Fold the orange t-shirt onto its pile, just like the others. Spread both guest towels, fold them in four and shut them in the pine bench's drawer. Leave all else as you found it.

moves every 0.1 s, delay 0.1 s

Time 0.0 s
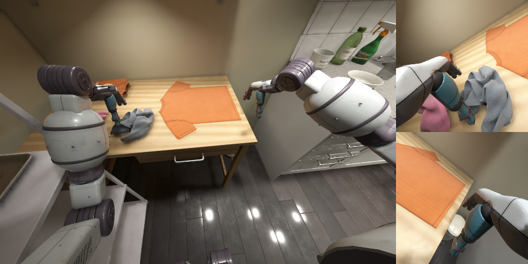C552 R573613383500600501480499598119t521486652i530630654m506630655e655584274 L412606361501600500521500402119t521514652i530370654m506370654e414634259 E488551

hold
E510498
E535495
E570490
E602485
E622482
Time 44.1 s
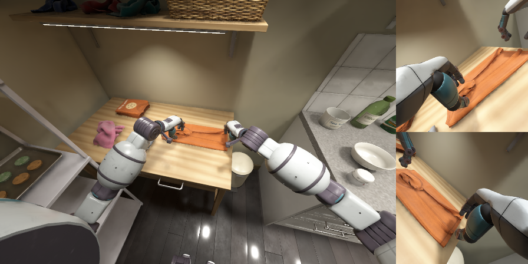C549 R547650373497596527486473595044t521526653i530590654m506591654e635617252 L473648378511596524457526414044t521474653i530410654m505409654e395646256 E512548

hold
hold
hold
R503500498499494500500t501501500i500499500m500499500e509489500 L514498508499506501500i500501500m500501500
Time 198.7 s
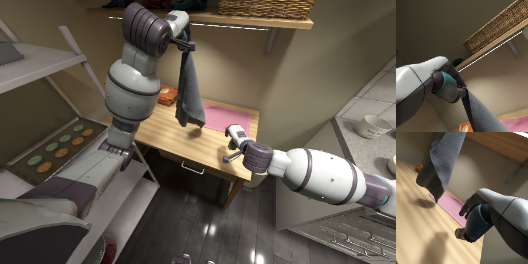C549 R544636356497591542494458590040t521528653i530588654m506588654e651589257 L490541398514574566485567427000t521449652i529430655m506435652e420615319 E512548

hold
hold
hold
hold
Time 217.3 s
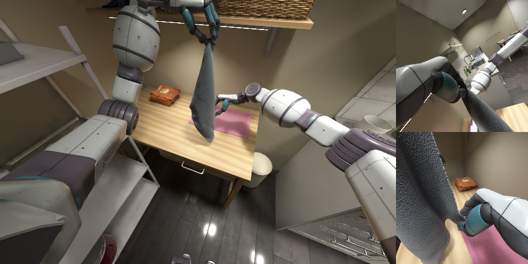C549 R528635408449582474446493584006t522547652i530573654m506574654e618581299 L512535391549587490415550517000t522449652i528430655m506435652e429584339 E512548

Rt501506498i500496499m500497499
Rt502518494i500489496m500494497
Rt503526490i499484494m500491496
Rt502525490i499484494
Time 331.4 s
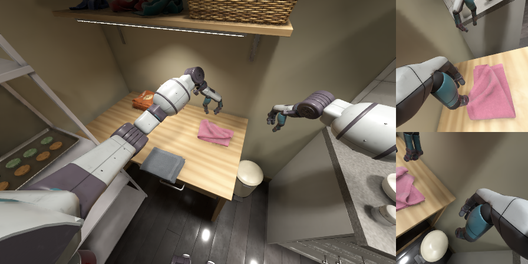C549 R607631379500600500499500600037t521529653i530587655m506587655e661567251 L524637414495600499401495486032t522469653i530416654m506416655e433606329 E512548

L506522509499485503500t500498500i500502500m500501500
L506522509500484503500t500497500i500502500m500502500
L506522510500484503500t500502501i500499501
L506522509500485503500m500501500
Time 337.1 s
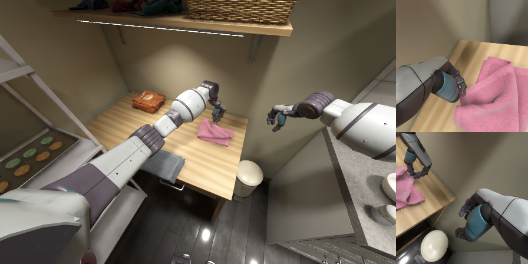C549 R607631379500600500499500600037t521529653i530587655m506587655e661567251 L532659419478597486419474448000t521449652i530431654m506433654e450608329 E512548

Lt501495498i499503499m500502499
L498500500499497501500t501496498m500500499
L494500501496492504500t501500499i500500499m500498500
L492501502494488506500t500503500i500499500m500497501
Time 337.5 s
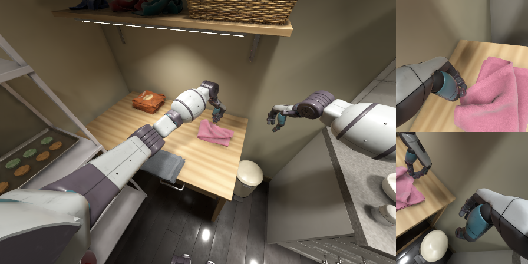C549 R607631379500600500499500600037t521529653i530587655m506587655e661567251 L532659419478596485419474447000t521448653i530433654m506435654e450608329 E512548

L492501503494487507500t500507501i500496501m500494501
L493502502494487507500i500497500
L494500502494487507500t500506500i500496500m500495500
L496500502494486507500t500502500m500498500
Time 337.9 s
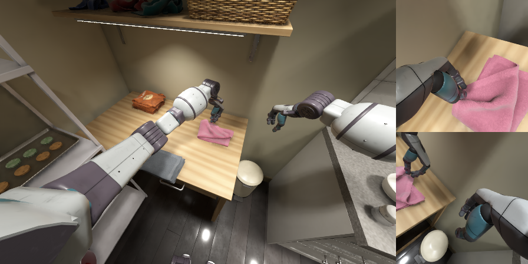C549 R607631379500600500500500600037t521529653i530587655m506587655e661567251 L529659419473593473432462437003t521454653i530430655m506430655e454604331 E512548

L497501502494486507500t500503500i500496500m500497500
L499503502495489506500
L499507501497494503500
L499512501500497501500
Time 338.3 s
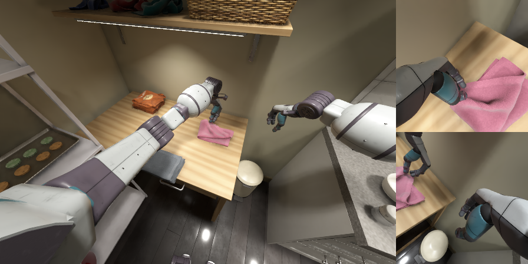C549 R607631379500600500500500600037t521529653i530587655m506587655e661567251 L527660419472587460449451430011t521457653i530426654m506426655e460599333 E512548

L500516500501498500500e500503499
L501515500500498500500
L500508500500499500500
Lt501500500
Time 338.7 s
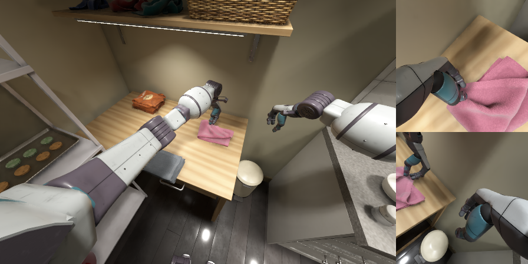C549 R607631379500600500499500600037t521529653i530587655m506587655e661567251 L527665420472586458452450428012t521458653i530426654m506426655e462600333 E512548

hold
Li500499501
Lm500498500
Li500498501
Lm500498501
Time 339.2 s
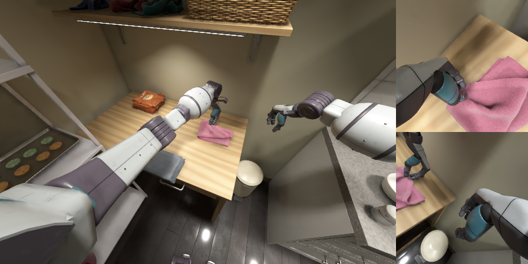C549 R607631379500600500499500600037t521529653i530587655m506587655e661567251 L527665420472587458452450428011t521458653i530427655m506426654e462600333 E512548

hold
L501502500t501501500i500497500m500497501
L503502500500502500500i501496501
L506501500500503500500t500502500i501495501m500496501
L507501499500504500500t500502500
L508501498500505500500i500495501m500496501
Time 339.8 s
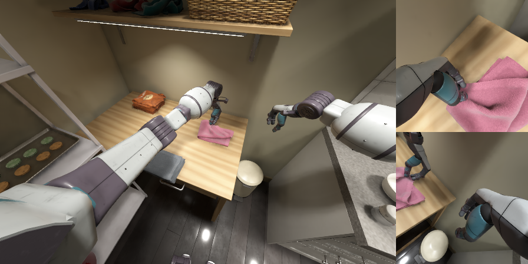C549 R607631379500600500499500600037t521529653i530587655m506587655e661567251 L529665420472587459451450429013t522459653i530426654m506425654e463599333 E512548

L508502498500507500500
L509502497500508500500t500499500
L509502496499508500500t500499500i500496500
L510502496499508500500m500498501
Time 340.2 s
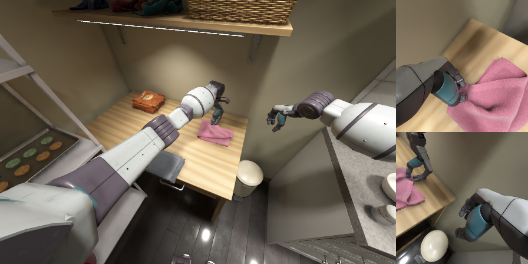C549 R607631379500600500500500600037t521529653i530587655m506587655e661567251 L531665419468587462445451433016t521460653i530425655m506424654e466598333 E512548

L511502496500509500500
L511502496500509500500
L511502495500509500500i500497501
L512502495500508500500
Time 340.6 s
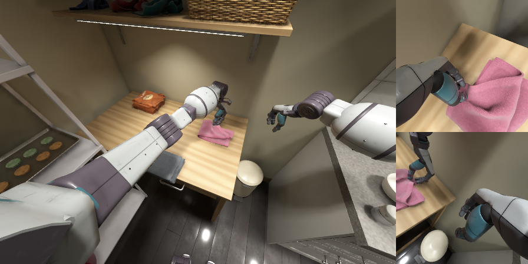C549 R607631379500600500500500600037t521529653i530587655m506587655e661567251 L535665418464587466437450440015t521460653i530424654m506424654e469597333 E512548

L513502495500508500500
L513502495499509500500i500497502
L513502494499509500500
L512502495500507500500
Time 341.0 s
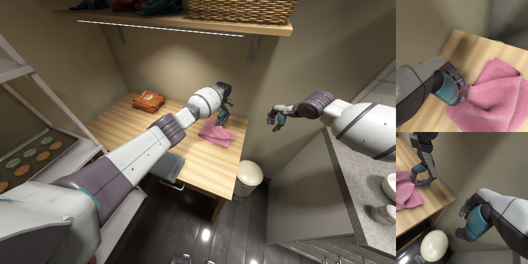C549 R607631379500600500500500600037t521529653i530587655m506587655e661567251 L540665417460587470431450447015t521460653i530424654m506424654e473596333 E512548

L507503496500504500500
hold
Lm500499502
hold
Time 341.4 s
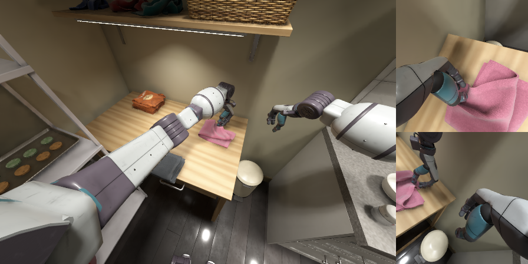C549 R607631379500600500499500600037t521529653i530587655m506587655e661567251 L543665415458587473428450452015t521460653i530425655m506424654e475596333 E512548

Lt500501500i501495500m500498501
L498503499501500497500t500502500m500496500
L496503498504500493500t500501500m500497500
L494502497505500491500t500502500i500493501m500494501
L493502497505500491500i500494501m500495501
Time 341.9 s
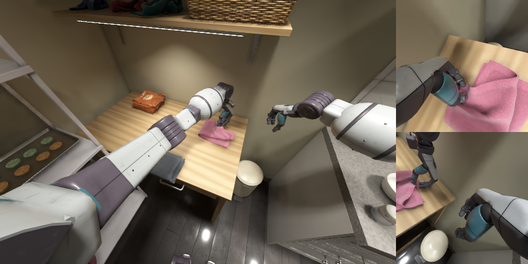C549 R607632379500600500500500600037t521529653i530587655m506587655e661567251 L543665415461588474427453451017t521461653i530423654m506424655e470599332 E512548

L494502497505500491500t500503500i500492501m500493501
L494503497505500492500t500501500i500495501m500496500
L496503498503500495500i500497501m500498500
L497503499500500499500t500499500i500499500m500501500
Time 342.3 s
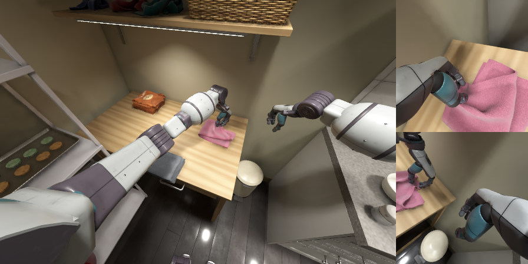C549 R607631379500600500499500600037t521529653i530587655m506587655e661567251 L541665414473595483421468448024t521463653i530418655m506418655e459608329 E512548

L498503500498500502500i500501500m500501500
L498503499498500503500t501494499i500505499m500503499
L498503499498500503500t501486496i499510497m500505498
L497503499498500503500t502478493i499514496m500507498
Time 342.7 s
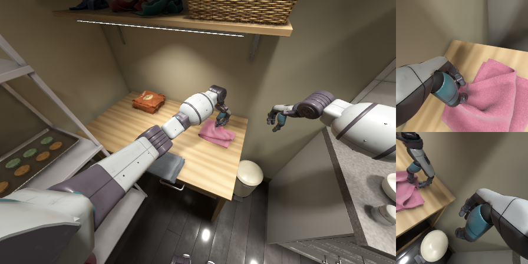C549 R607631379500600500500500600037t521529653i530587655m506587655e661567251 L540665414473595482421468448021t521461653i530420655m506420654e458608328 E512548

L498502499498500503500t502477491i499514495m500507497
L499501499498500503500t502484494i500510497m500506498
L499500499500500501500t502489496i500508497m500504499
L498499499502500498500i500509497
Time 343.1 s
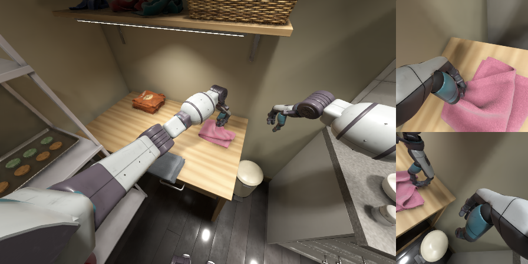C549 R607631379500600500499500600037t521529653i530587655m506587655e661567251 L540666413469593479422463449000t522444648i529430652m506428651e460607329 E512548

L497499498503500495500t502489496i500511497m500502500
L497498498503500495500t502488495i500512496m500503499
L497498498503500495500m500503500
L498498498503500495500t503487495i499513495m500503500
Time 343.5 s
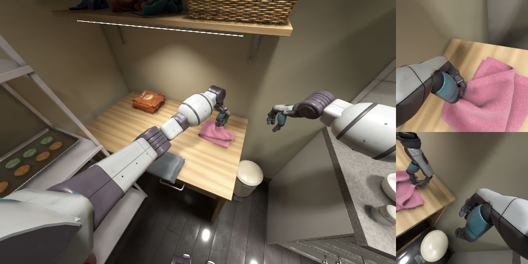C549 R607631379500600500499500600037t521529653i530587655m506587655e661567251 L539665413473595482421468448000t522443648i530430653m506430651e455610328 E512548

L498500499502500496500
L499500499502500497500
L500500500502500497500t503486494i500514495m500503499
L499501499502500497500
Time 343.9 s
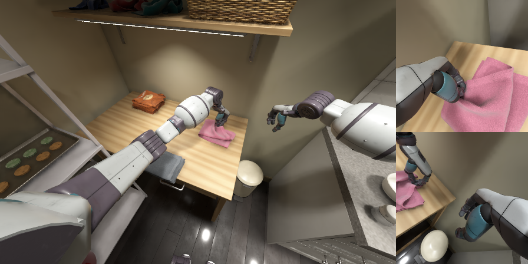C549 R607631379500600500499500600037t521529653i530587655m506587655e661567251 L538665413479597486419475446000t521442649i529430653m506433652e451613326 E512548

L499500499501500497500e492502499
L498500500501500498500t503485494i499514494
hold
hold
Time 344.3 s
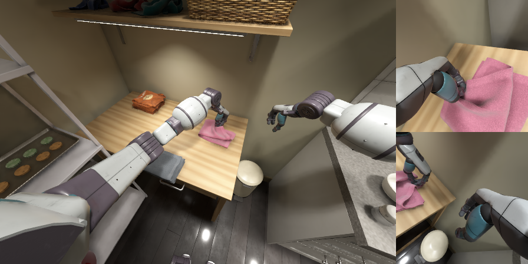C549 R607631379500600500499500600037t521529653i530587655m506587655e661567251 L538665413483598489418479446000t521442649i530431653m506434651e448614325 E512548

L501500499i500515494
Lm501503499
hold
L500500500
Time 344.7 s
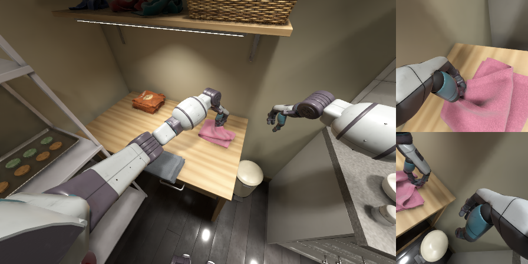C549 R607631379500600500500500600037t521529653i530587655m506587655e661567251 L538665413483598489418480446000t521442649i530431653m506433651e448614325 E512548

L500495499500501499500t503485493m500503499
L500489498
L500485498500502500500
L500484498500502501500
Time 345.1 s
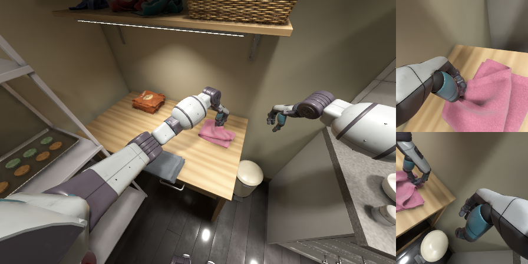C549 R607631379500600500499500600037t521529653i530587655m506587655e661567251 L538663412484598489418480447000t522442649i530431653m506434652e447614325 E512548

L500485497500502501500
L500486497t500509504i499498501m500498502
L500486497499502500500t500507504i499501501m500500502
L500485498t500505503m500501502
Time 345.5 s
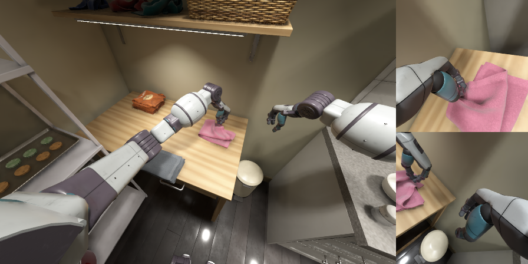C549 R607631379500600500500500600037t521529653i530587655m506587655e661567251 L538656411483598490417480449000t521445651i530430654m506433653e446612326 E512548

L499490499500501500500i500503500m500503501
Li500504500
L500500500i500504500
Lt501496499i500503499m500502499
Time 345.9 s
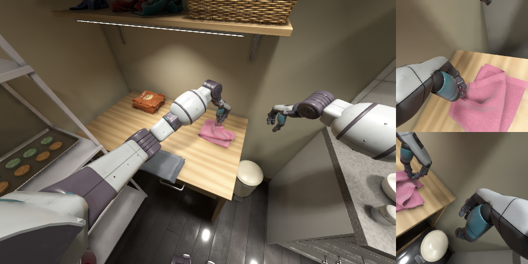C549 R607631379500600500500500600037t521529653i530587655m506587655e661567251 L538652411482598490416480450000t521449653i530432655m506435655e446611327 E512548

Lt502484495i500509496m500505498
Lt501490497i500505498m500503499
R496501503502497501500 L496500499500498500500t501493497i500504498
R488502509505493502500 L488500497501495499500t501499499i499501499m500498500
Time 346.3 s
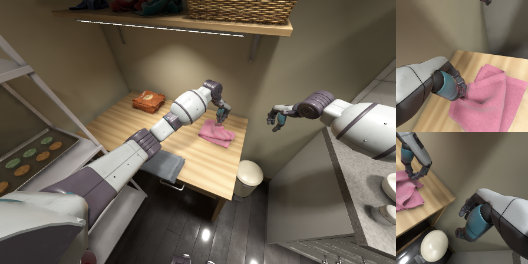C549 R607631379500600500499500600037t521529653i530587655m506587655e661567251 L538652411482598490416480450000t521446653i530433654m506437654e446611327 E512548

R482503514507490503500t501499500i500501500m500501500 L482500496502493498500t500505500i500499500m500495500
R480504516508488503500 L480501496502492497500t500510501i500494501m500492501
R480504516509488503500 L480500497502492497500t500507501i500497501m500495501
R481505515509488503500t500499500 L482501496502492498500t500507500i500495500m500494500
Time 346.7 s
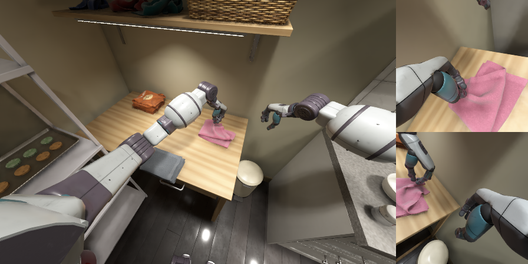C549 R601632384496600508487492599038t521529653i530587655m506588655e660570253 L533652409486598491420483443000t521451653i530431654m506432654e439615324 E512548

R481505515509488504500 L483501496502492498500t500502500i500499500m500497500
R481505515509488504500 L484501496502493498500t500505500i500495500m500494500
R481506514509488504500e495505509 L484501497502493498500t500502500i500498500m500498500
R480506514508488503500 L485501497502492498500t500505500i500495500m500495500
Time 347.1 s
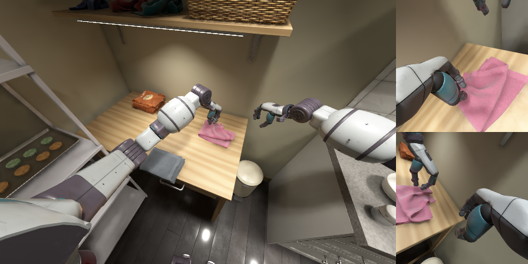C549 R593634391490598519471479593039t521528653i530588655m506588655e658573255 L525653408490599492426487434010t521457653i530427655m506426655e431619319 E512548

R482506514508488503500t500499500i500501500m500501500 L486501497502492498500t500502500i500498500m500498500
R481506513508488504500 L488501497502492498500t500505500i500495500m500495500
R482507512509488504500 L490501497502492498500t500502500i500498500m500498500
R482507512509488504500 L491502498502492498500t500505500i500495500m500495500
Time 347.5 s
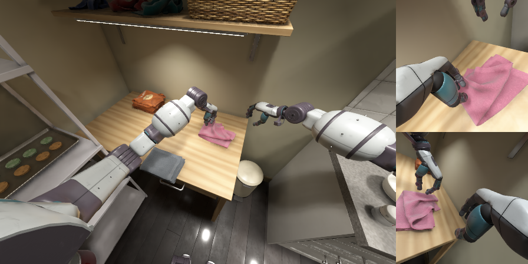C549 R584636398480594528455466583040t521528653i530588655m506589655e655575259 L520653406494600494435492425021t521462653i530421655m506421655e425622315 E512548

R481507512509488503500t500499500 L491502498502492498500t501502500i500498500m500498500
R480507512509488503500 L493501498502492498500t501505500i500495500m500495500
R480507512508489504500 L494502498502494498500t500502500i500498500m500498500
R481507511507490505500e478534508 L496503498501496499500t500505500i500495500m500496500
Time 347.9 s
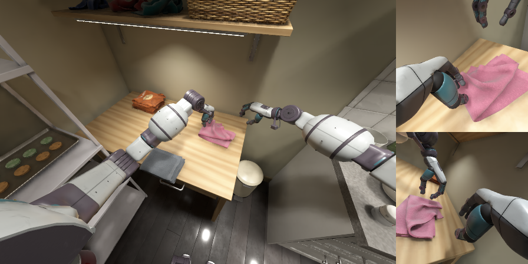C549 R577639402472590534445456571041t521527653i530589655m506589655e650585263 L517653406497600496443495418027t521466653i530418655m506418655e422625311 E512548

R481507511505491506500i500501500m500501500 L497504499t500502500i500498500m500498500
R481508511505492506500 L498505499501498500500t500504500i500497500m500497500
R480510511505492506500 L497506499
R480509511505492505500 L497507499501498499500t500503500i500498500m500498500
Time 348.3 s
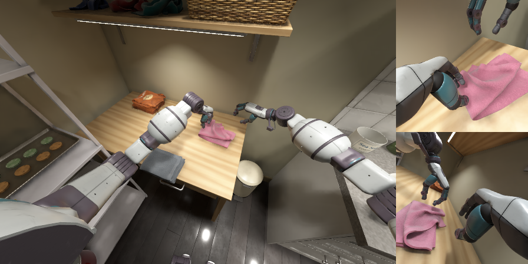C549 R568642407459584537440445559042t521527653i530589655m506590655e640598267 L515655405498600498447497416036t521470653i530414655m506414655e421627309 E512548

R480508511505492505500t500499500 L497505499t500502500i500498500m500498500
R480509511504492505500 L498507498500498500500i500498500m500498500
R480511510504492506500 L498508499501498500500t500502500i500498500m500498500
R481509511505492506500e471513519 L499507500
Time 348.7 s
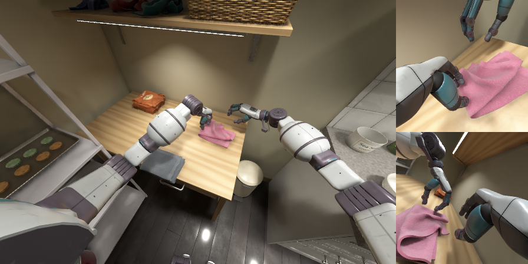C549 R559645412449578536438437548043t521526653i530590655m506590655e628609272 L514658405499600499449498414040t521472653i530411655m506411655e420628307 E512548

R482511510504492505500t500499500i500501500m500501500 L498507500501499500500t500502501i500498500m500498500
R482510510504492505500 L499506499501498499500
R483510509504492505500 L500505499t500501500
R484512508504492506500 L500506499
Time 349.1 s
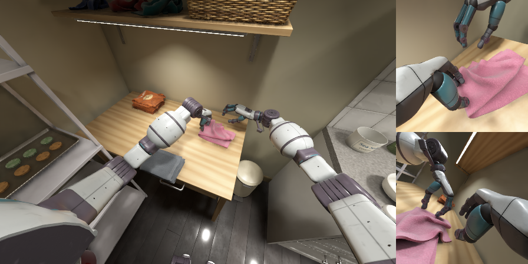C549 R551649415439571534439430537044t521526653i530590655m506591655e616613280 L514660405500600500451500413045t521475654i530409655m506409655e419630305 E512548

R484510509504493505500 L500504500
R484511508503495503500 L500504500
R484512507 L500505500
R484512506500499501500 L500504500
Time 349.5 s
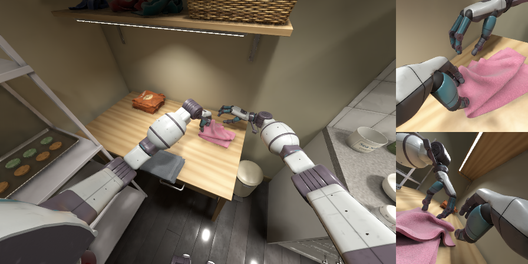C549 R544653418432565532441424527045t521526653i530590655m506591655e603614288 L514662405500600500451500413045t521475653i530409655m506409655e419631304 E512548

R486512506500499501500 L500504500
R490511505501498501500 L500504500
R493510504 Lt501500500
R496508502
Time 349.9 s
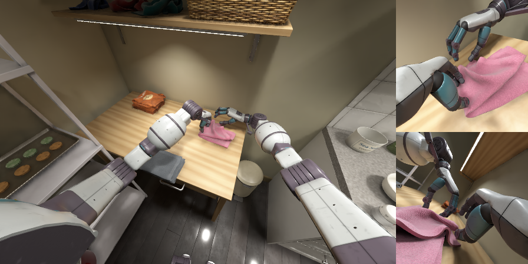C549 R539658420430564531441423526045t521525653i530590655m506591655e595614294 L514664405500600500451500413045t521475653i530409655m506409655e420631304 E512548

R497507501
R499506501
R498505501
R499505501
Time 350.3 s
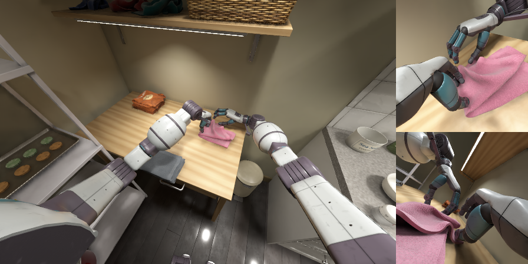C549 R538661421430564531441423526045t521525653i530590655m506591655e591613296 L514664405500600500451500413045t521474653i530409655m506409655e419631304 E512548

R499503500
R500502500 Lt501501501
Li499501500
hold
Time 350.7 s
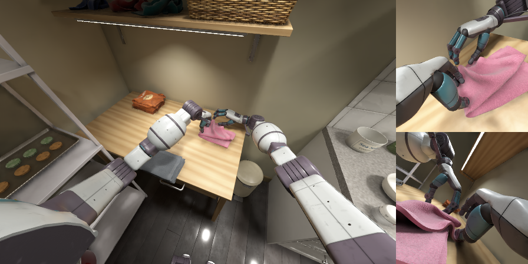C549 R538662421430564531441423526044t521526653i530590655m506591655e590613296 L514664405500600500451500413045t521475653i530409655m506409655e420631304 E512548

Lt500501500
hold
R500501500t501498501 Lm500500499
Li501500499
R501502500t501497501
R502502499
R504501498 Lt500500499
R507501497t501495501 Lm500500501
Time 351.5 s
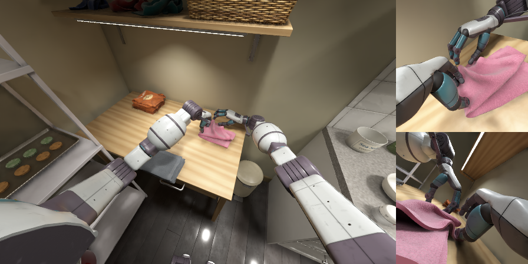C549 R538662421430564531441423526042t521528653i530590655m506591655e590613296 L514664405500600500451500413045t521475654i530410654m506409654e420631304 E512548

R509501496 Li500500501
R510501495t500494500 Lt500499500i500499501m500499501
R510501494t500493500e510500495 Lt500495500i500501500m500500499
R510501495e510500495 Lt500493499i500503499m500501499
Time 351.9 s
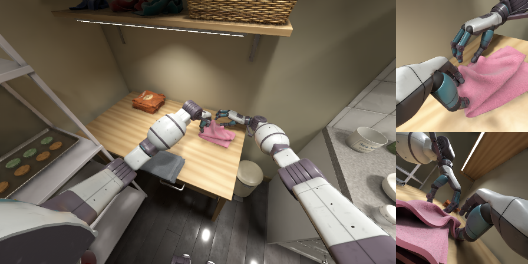C549 R541662419430564531441423526042t522528653i530590655m506591655e593614295 L514664405500600500451500413045t521474653i530409655m506409655e420631304 E512548

R510501495 Lt500495500
R509502495t499493501 Lt500499500i500501500
R509501495 Lm500500501
R509501495t499492501
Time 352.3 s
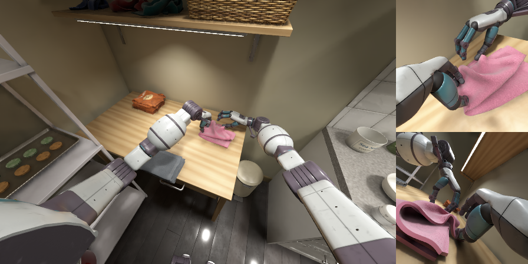C549 R544662417430564531441423526043t522527653i530590655m506591655e596615292 L514664405500600500451500413039t521470653i530411654m506410654e420631304 E512548

R509502494 Lt500501500
R508502494t499492500 Lm500501500
R508502495
R508502495 Lt500501501i500499501
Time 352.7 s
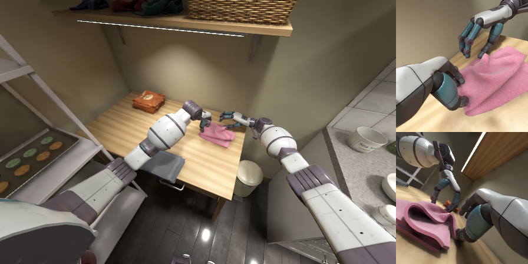C549 R548662415430564531441423526043t521527653i530590655m506591655e599616290 L514664405500600500451500413039t521471653i530411654m506410654e420631304 E512548

R508501495t500491501
R507502495
R506502496 Li500501500m500501500
R506502496 Lt500499500
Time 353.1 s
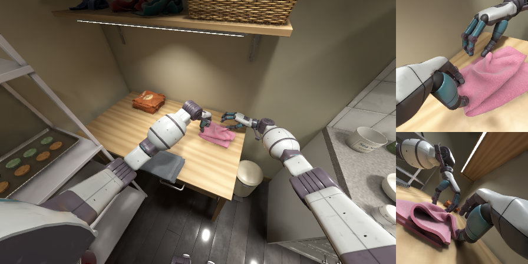C549 R551662413430564531441423526044t521526653i530590655m506591655e602617287 L514664405500600500451500413040t521471653i530410655m506411654e420631304 E512548

R506502496
R507502495 Lm500501500
R506502496 Li500501500
R506502496
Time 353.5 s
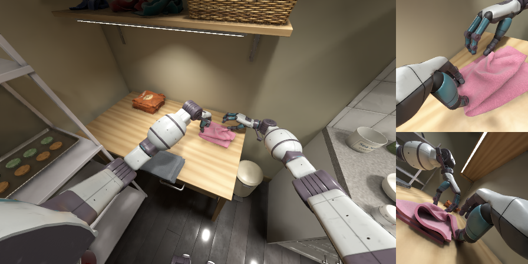C549 R553662411430564531441423525045t521526653i530590655m506591655e604617285 L514664405500600500451500413039t521471653i530411655m506411654e420631304 E512548

R504502498 Lm500501500
Rt501492501
R501502500t501491501
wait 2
R502498500
